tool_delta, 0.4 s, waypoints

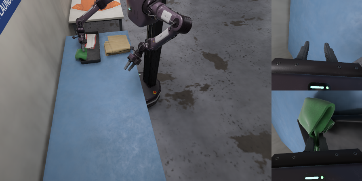R -543 1035 1309, 11 71 -70, -3 71 71, 11. L -66 878 883, -59 71 -38, 59 71 39, 40. Base. Camera 1105, 0 80 60, 100 0 0

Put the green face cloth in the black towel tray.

R484509504501500496493 L500500500 B500500500
